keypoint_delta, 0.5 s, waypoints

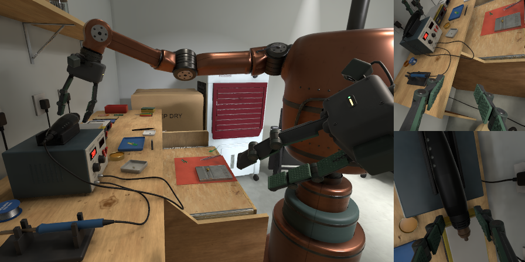R -404 152 689, -37 92 -9, -90 -38 -21, 63. L 111 159 309, -60 63 50, 77 61 15, 64. Camera 449, 0 29 96, 100 -1 0

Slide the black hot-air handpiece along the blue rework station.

R497514499461484491533513508 L500500500
